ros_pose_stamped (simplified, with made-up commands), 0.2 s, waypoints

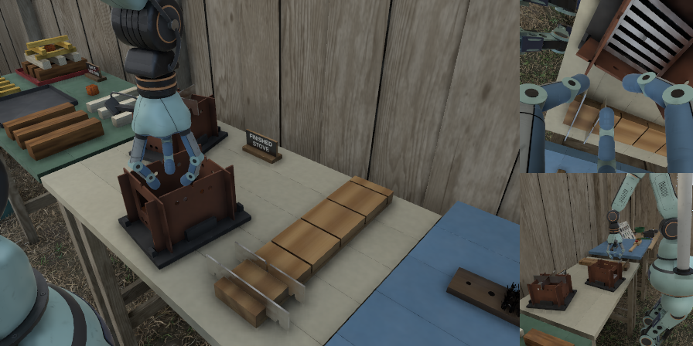R 296 61 169, -4 1 -100, 99 -14 -4, 41, tips 0 -29 147, 24 14 147, -24 15 146. Base. Camera -39 -446 543, 63 56 -54, 65 -76 -3
pose: {position: {x: 0.2964, y: 0.0607, z: 0.1685}, orientation: {x: -0.755, y: -0.656, z: 0.011, w: 0.014}}
gripper: {position: 0.0405}
thumb: {thumb_x: 0.0000, thumb_y: -0.0285, thumb_z: 0.1468}
index: {index_x: 0.0244, index_y: 0.0139, index_z: 0.1465}
middle: {middle_x: -0.0241, middle_y: 0.0146, middle_z: 0.1461}
base: {forward: 0.0000, left: 0.0000, turn_left: 0.000}

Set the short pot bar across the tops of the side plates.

pose: {position: {x: 0.3077, y: 0.0062, z: 0.1695}, orientation: {x: -0.746, y: -0.666, z: 0.010, w: 0.010}}
gripper: {position: 0.0409}
index: {index_x: 0.0247, index_y: 0.0140, index_z: 0.1467}
middle: {middle_x: -0.0243, middle_y: 0.0146, middle_z: 0.1461}
